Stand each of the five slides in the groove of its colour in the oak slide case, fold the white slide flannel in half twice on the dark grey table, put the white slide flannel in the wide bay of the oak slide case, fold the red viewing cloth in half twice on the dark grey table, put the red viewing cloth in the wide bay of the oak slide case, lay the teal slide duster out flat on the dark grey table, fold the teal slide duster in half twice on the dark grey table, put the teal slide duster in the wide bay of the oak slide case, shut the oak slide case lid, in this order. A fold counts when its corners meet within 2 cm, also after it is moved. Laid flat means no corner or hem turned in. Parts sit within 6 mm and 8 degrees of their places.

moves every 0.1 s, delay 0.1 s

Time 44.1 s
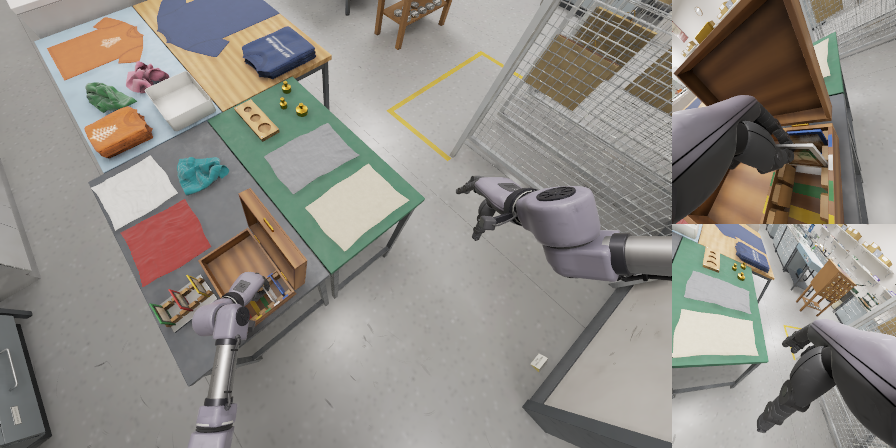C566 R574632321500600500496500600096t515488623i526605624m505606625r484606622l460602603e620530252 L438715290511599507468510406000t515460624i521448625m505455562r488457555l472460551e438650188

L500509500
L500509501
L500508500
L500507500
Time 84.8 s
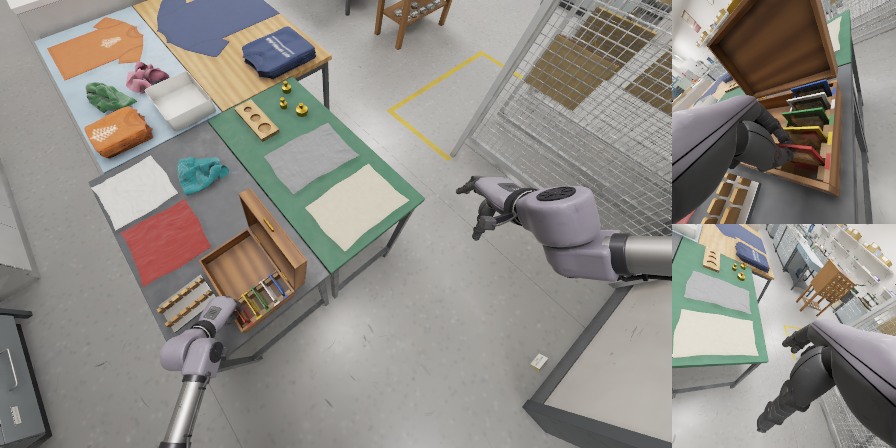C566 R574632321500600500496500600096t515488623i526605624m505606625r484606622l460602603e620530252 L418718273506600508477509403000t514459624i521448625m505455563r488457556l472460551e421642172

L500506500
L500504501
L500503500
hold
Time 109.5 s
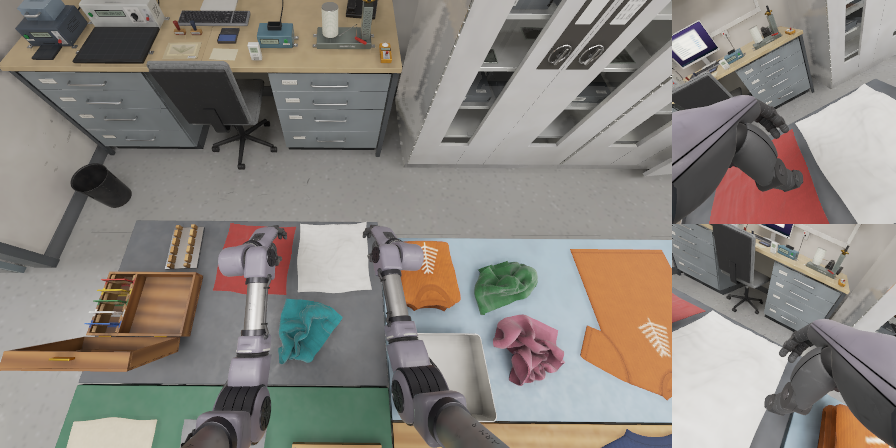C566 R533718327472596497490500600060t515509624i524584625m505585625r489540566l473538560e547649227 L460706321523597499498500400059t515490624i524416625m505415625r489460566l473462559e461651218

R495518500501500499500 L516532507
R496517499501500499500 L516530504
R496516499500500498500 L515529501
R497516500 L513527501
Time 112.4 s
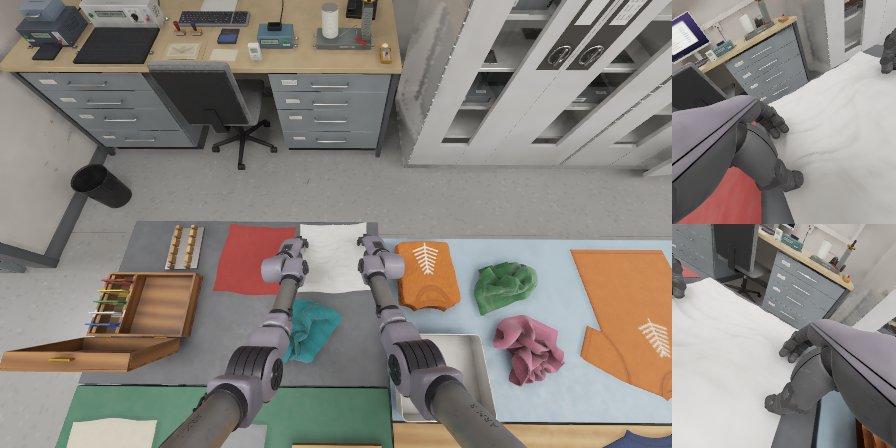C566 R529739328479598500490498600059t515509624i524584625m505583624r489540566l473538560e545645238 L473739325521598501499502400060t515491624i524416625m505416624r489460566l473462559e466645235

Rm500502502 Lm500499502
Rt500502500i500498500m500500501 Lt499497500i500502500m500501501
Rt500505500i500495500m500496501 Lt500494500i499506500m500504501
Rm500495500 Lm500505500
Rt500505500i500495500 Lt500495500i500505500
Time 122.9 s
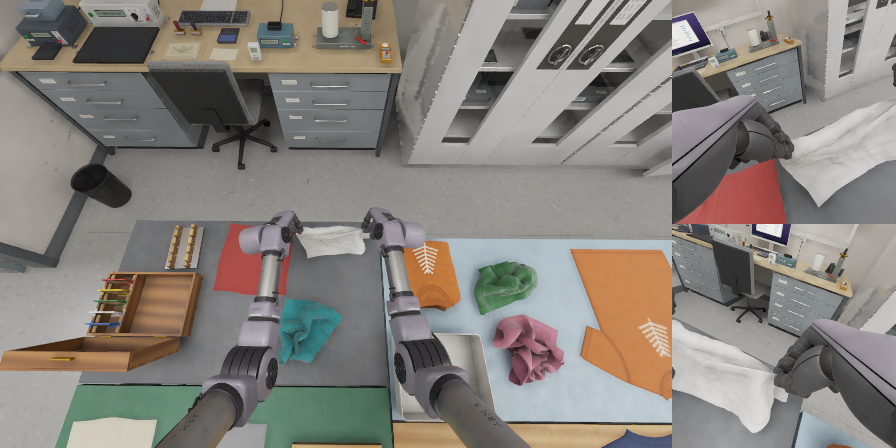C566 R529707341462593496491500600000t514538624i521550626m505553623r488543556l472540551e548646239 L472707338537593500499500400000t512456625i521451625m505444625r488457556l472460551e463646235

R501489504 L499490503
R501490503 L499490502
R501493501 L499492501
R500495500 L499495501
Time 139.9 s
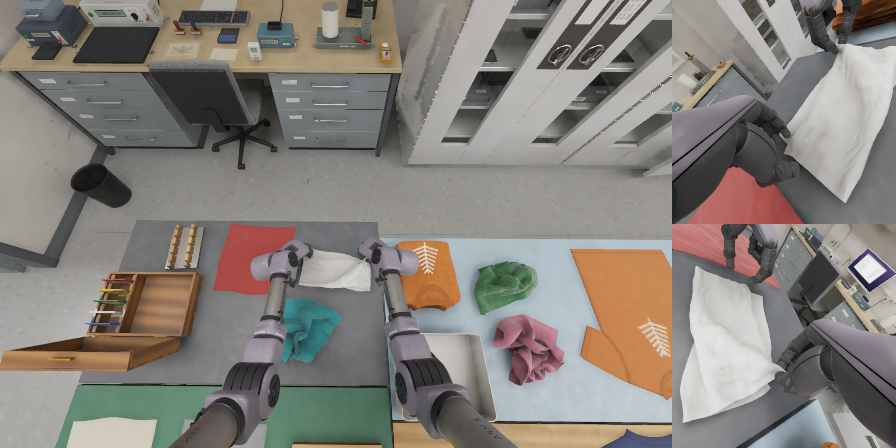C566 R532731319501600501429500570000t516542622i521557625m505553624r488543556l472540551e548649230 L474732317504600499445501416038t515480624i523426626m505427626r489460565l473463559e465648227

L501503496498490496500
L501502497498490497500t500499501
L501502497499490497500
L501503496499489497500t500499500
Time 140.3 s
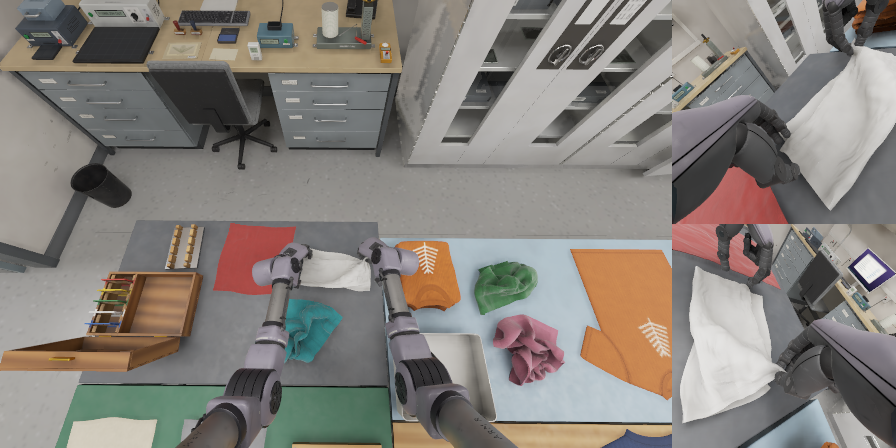C566 R532731319501600501429500570000t516542622i521557625m505553624r488543556l472540551e548649230 L475733315509600497459502409039t515481624i523426626m505427625r489460566l473463559e466649224

L500503496498489497500
L501502498499490497500
L501502499499495498500
L500505499
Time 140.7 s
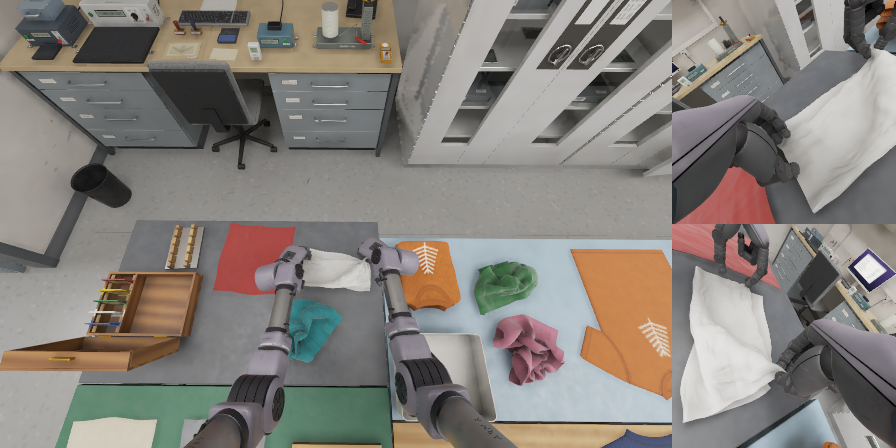C566 R532731319501600501429500570000t516542622i521557625m505553624r488543556l472540551e548649230 L475734314515599497474501404038t515480624i523426626m505427625r489460566l473463559e467649222

L499508500500500500500
L499509500
L500507500
L500506500
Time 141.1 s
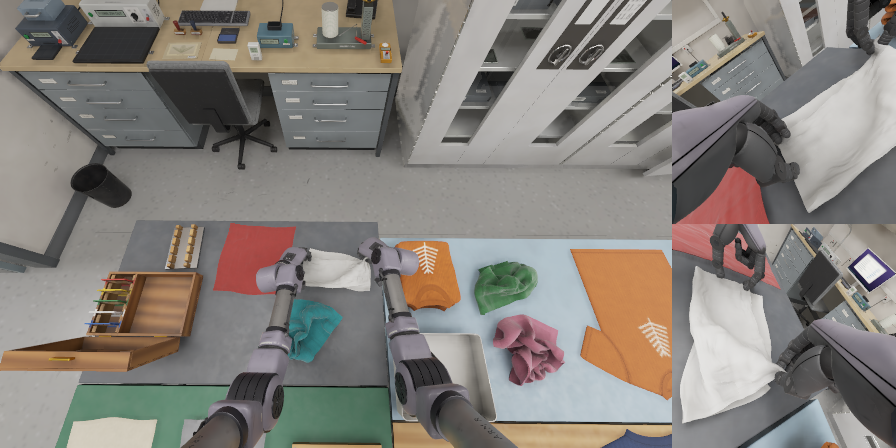C566 R532731319501600501429500570000t516542622i521557625m505553624r488543556l472540551e548649230 L475737314516599497475501403038t515480624i523426626m505427625r489460566l473463559e467649223

L500505500
L500503500
L500503499
hold
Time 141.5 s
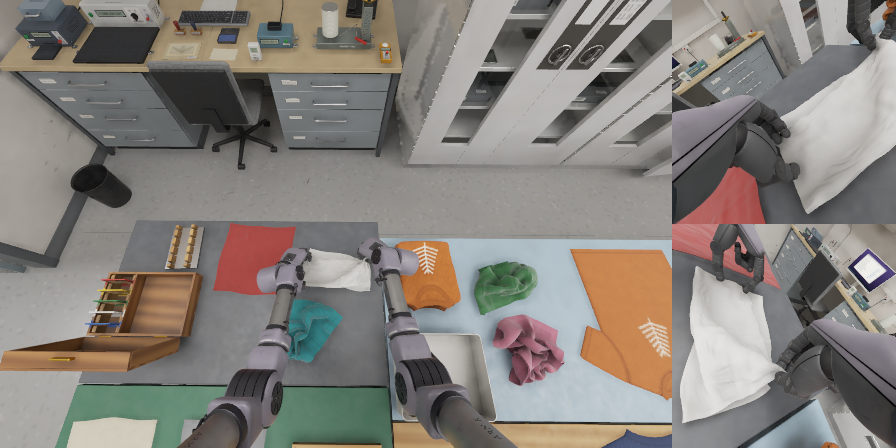C566 R532731319501600501429500570000t516542622i521557625m505553624r488543556l472540551e548649230 L475739314515599497475501403039t515480624i523426626m505427625r489460566l473463559e466649224

Lm500499501
Lm500498501
hold
Lt500498500i500503499m500501500
Lt500495500i499506499m500504500
hold
Li500504500m500504500
Lt499496500i500503500m500504500
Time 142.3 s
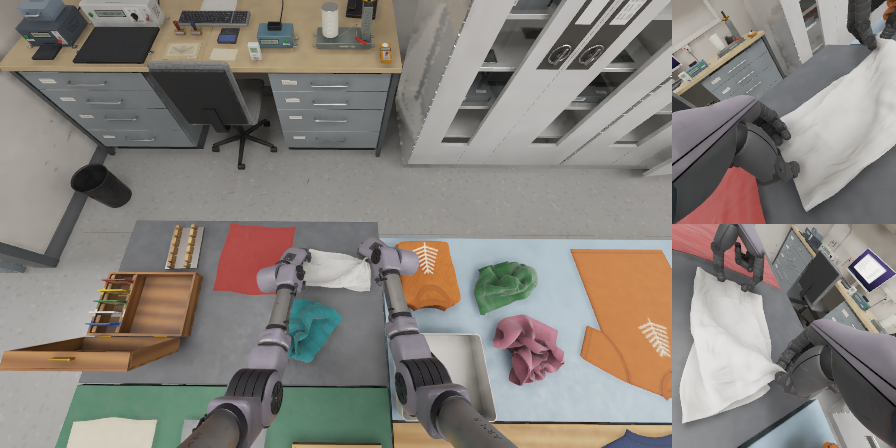C566 R532731319501600501429500570000t515542622i521557625m505553624r488543556l472540551e548649230 L475739314515599497475501403032t516478624i522431625m505431625r489460566l473463559e466649224

Li500503500m500504500
Lt500496500i500503500m500504500
Lt500495500i500503501m500504501
Li500503501m500504501
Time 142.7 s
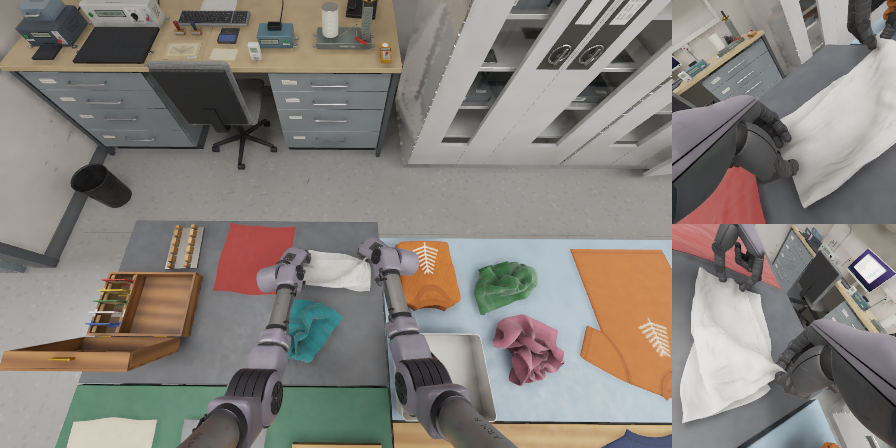C566 R532731319501600501429500570000t515542622i521557625m505553624r488543556l472540551e548649230 L475739314515599497475501403025t515475624i522435625m505435625r489460566l473463559e466649224

Lt499495500i500505500m500504500
Lt499495500i499506500m500505500
Lt500495500i499506500m500504500
Lt500495500i499506500m500504501
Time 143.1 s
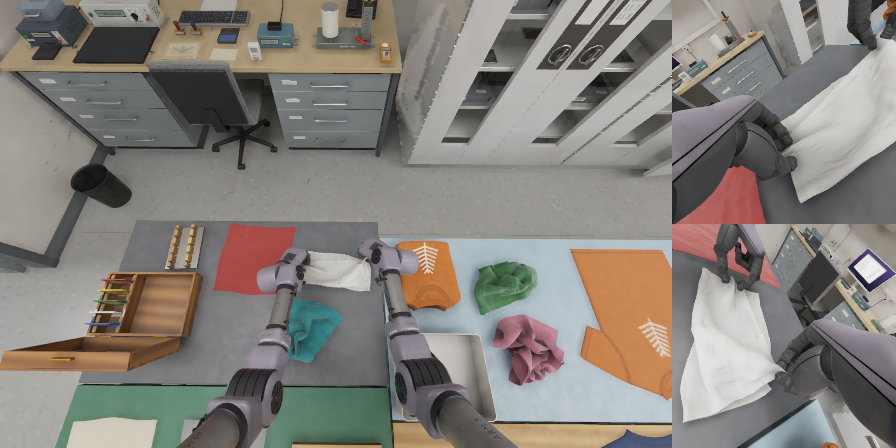C566 R532731319501600501429500570000t515542622i521557625m505553624r488543556l472540551e548649230 L475738314515599497475501403014t515470624i522440626m505441625r489460566l473463559e466649224

Lt500495500i499507499m500504500
Lt500495500i499507499m500505500
Lt500495500i499506499m500505500
Lt499494499i500505499m500505500
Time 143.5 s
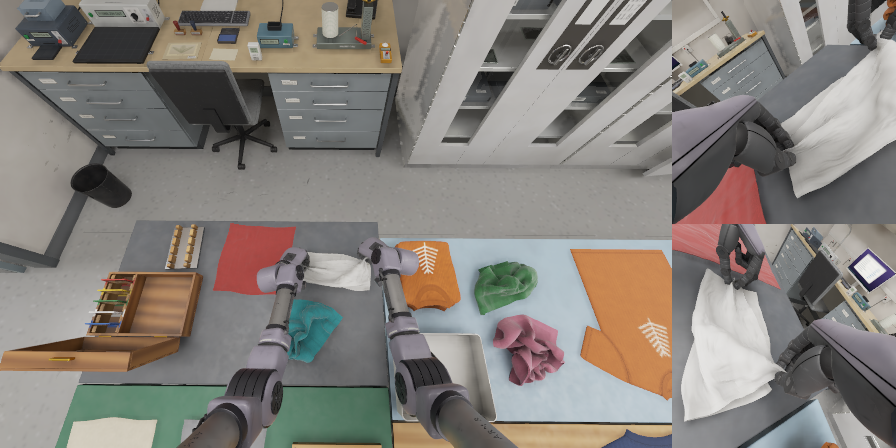C566 R532731319501600501429500570000t515542622i521557625m505553624r488543556l472540551e548649230 L475738314515599497475501403003t516465625i521447626m505446625r489460566l473463559e466649224

Lt499498499i500505499m500505500
Lt500492498i500504499m500502499
Lt501481493i499509496m500506496r500500498l500500498
Lt503470488i499514494m500511493r500500497
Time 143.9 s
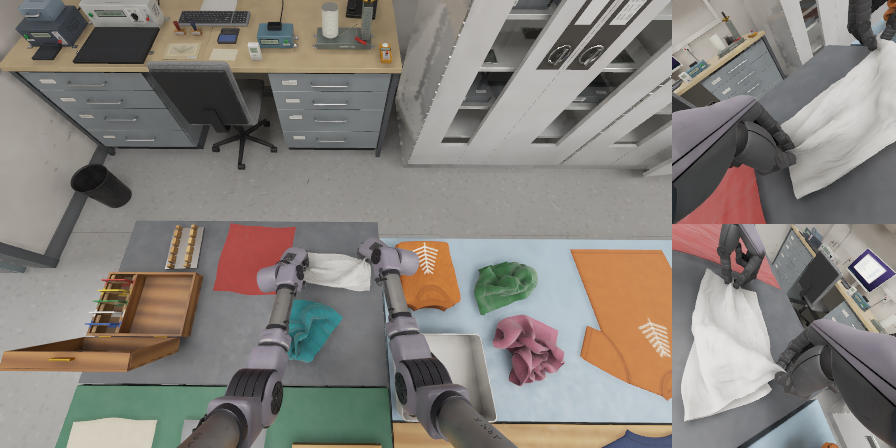C566 R532731319501600501429500570000t515542622i521557625m505553624r488543556l472540551e548649230 L475738314515599498475502403001t515466625i521449626m505450625r489460566l473463559e466649224

Lt503468486i499516493m500512493r500500497l500500497
Lr500500497
Lr500500497l500500498
Lr500500497l500500498
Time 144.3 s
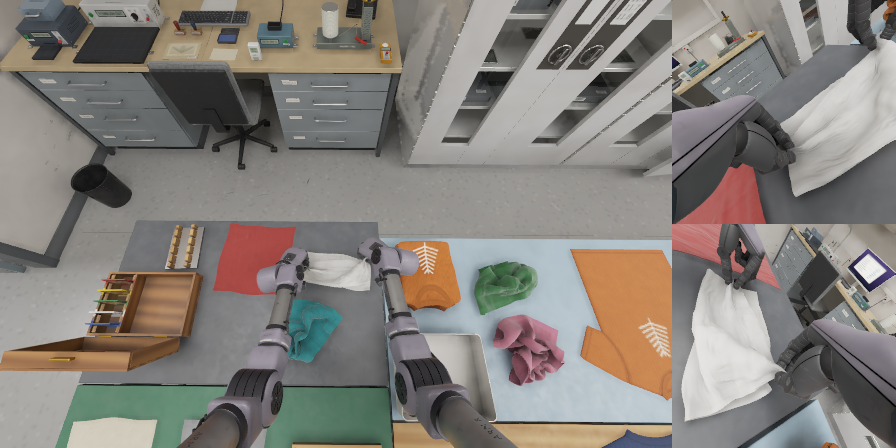C566 R532731319501600501429500570000t515542622i521557625m505553624r488543556l472540551e548649230 L475738314515599497475501403000t515463625i521448626m505451624r489460562l473463556e466649224

Lt503469486r500499497l500500498
Lr500499497l500499498
Ll500499498
Lr500499498l500499498
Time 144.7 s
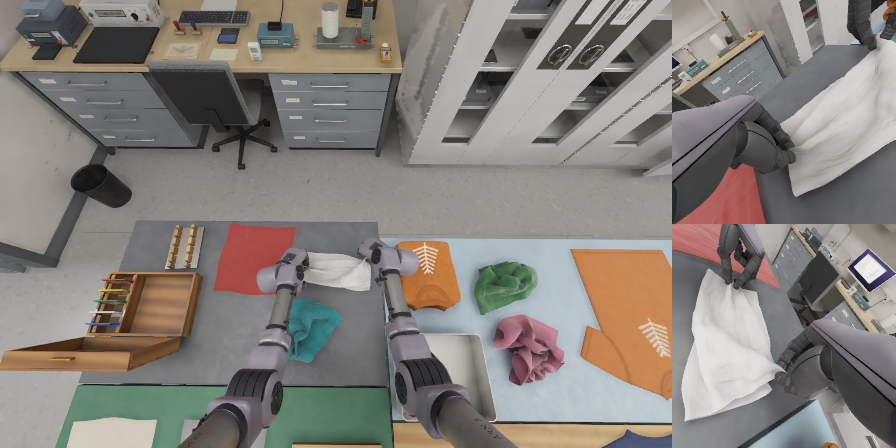C566 R532731319501600501429500570000t515542622i521557625m505553624r488543556l472540551e548649230 L475738314515599497475501403000t515463625i521448626m505451624r488459559l473462554e466649224

Ll500499498
Lr500499499
Lr500499499l500499499
Ll500499499
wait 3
L500501499
L500499499
L498495500499502498500i499518492
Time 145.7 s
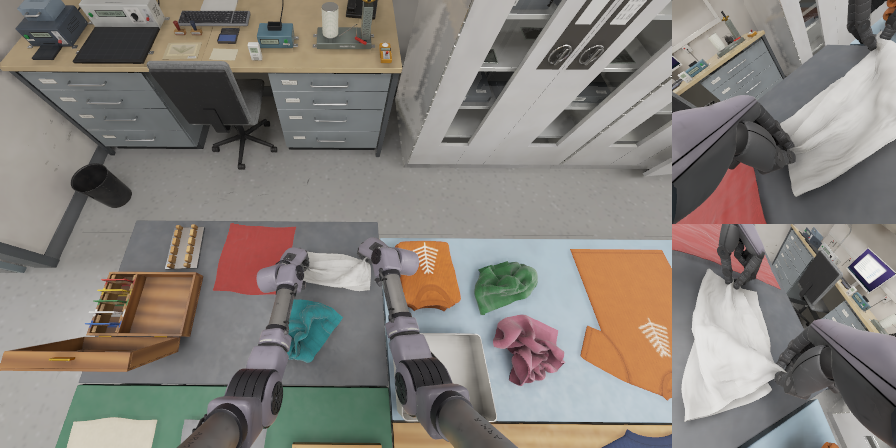C566 R532731319501600501429500570000t515542622i521557625m505553624r488543556l472540551e548649230 L475738314515599497475501403000t515463625i521448626m505451624r488457556l472460551e466649224

R500499500 L498490501499504497500
R499496501500500502500 L497486503500504497500
R500492501500500503500 L498485502500504497500
R501490501500500504500 L497484502500504497500
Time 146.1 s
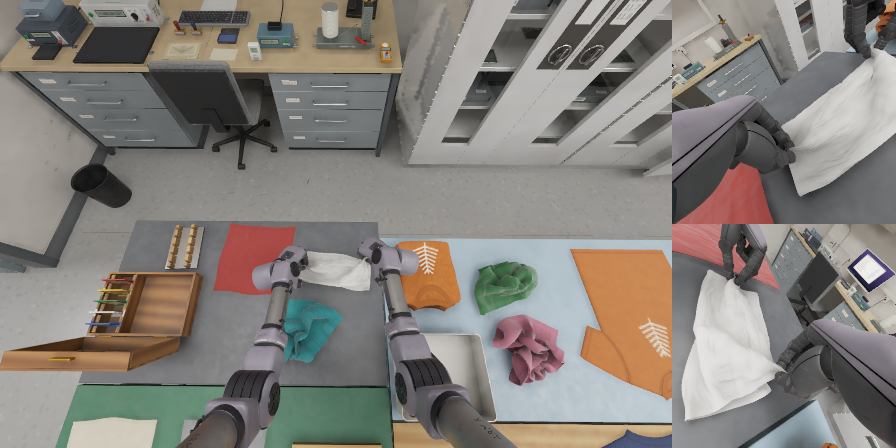C566 R532730319500600501429499570000t515542622i521557625m505553624r488543556l472540551e549649230 L475735314518598496471501404000t515463625i521448626m505451624r488457556l472460551e465649224

R500489502500500504500 L497484503500503497500
R501489503499500504500 L497484503500503498500
R501490503499500504500 L498484503500504498500
R501490502500500504500 L498484503500504498500
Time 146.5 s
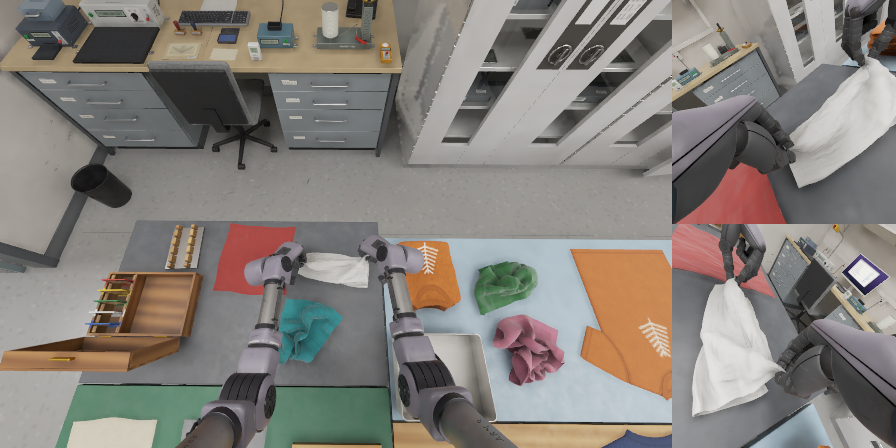C566 R532725320494600501429496570000t516542622i521557625m505553624r488543556l472540551e550649229 L474728315522597495466503406000t516463625i521448626m505451624r488457556l472460551e463650222

R499491501500500504500 L497485502500503498500
R500495500 L498491501500502498500
hold
hold
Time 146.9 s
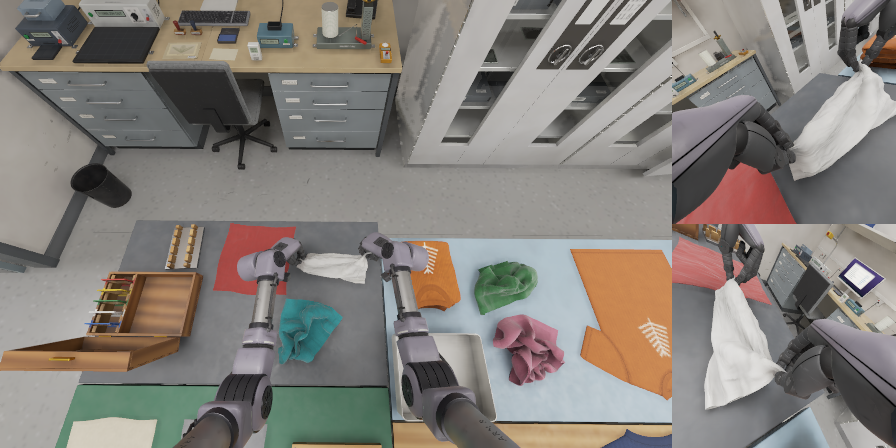C566 R532722320490599500429493570000t516542622i521557625m505553624r488543556l472540551e552650229 L473722316524597494462504408000t516463625i521448626m505451624r488457556l472460551e461650222

R500500500 L500500500
hold
hold
hold
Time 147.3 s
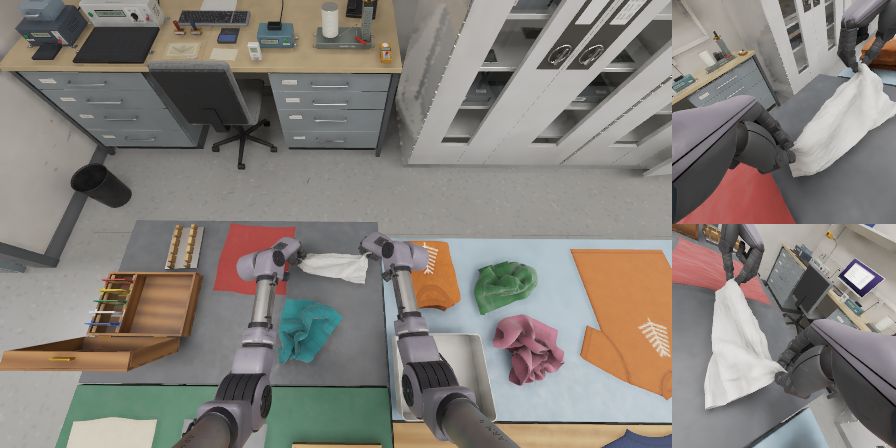C566 R532722320490599500429493570000t516542622i521557625m505553624r488543556l472540551e552650229 L473722316525597494462504408000t516463625i521448626m505451624r488457556l472460551e461650222

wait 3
R500494503 L499495503500500499500
R500488506500500501500 L499489506500501498500
R500484509 L499485510500501498500
R500482509500500501500 L499483511500501497500
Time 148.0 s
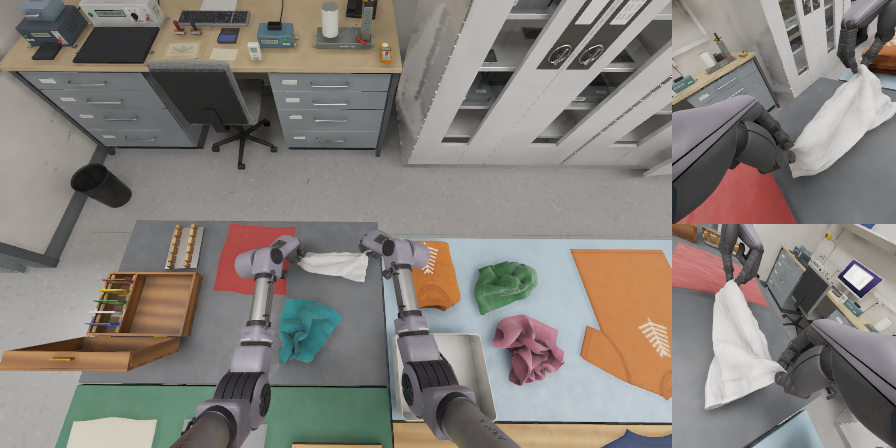C566 R532719321489599500429492570000t516542622i521557625m505553624r488543556l472540551e552649230 L473720317526596494461505408000t516463625i521448626m505451624r488457556l472460551e460650223

R500481509500500502500 L499483510499501497500
R499480509 L498481511499501497500
R500480510500500501500 L499481512500501496500
R499478510500499502500 L498481511500501496500
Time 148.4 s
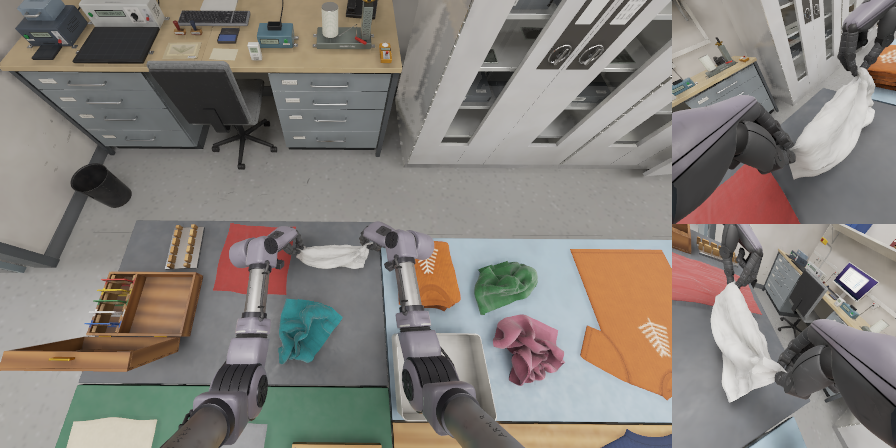C566 R531710326487599500430490571000t516542622i521557625m505553624r488543556l472540551e552649232 L472711323531595493460506408000t516463625i521448626m505451624r488457556l472460551e458649227

R500478510 L498480512500501497500
R500479510500500501500 L499480512500501497500
R499481510499500502500 L499482511500501497500
R499482509 L498483510500500497500
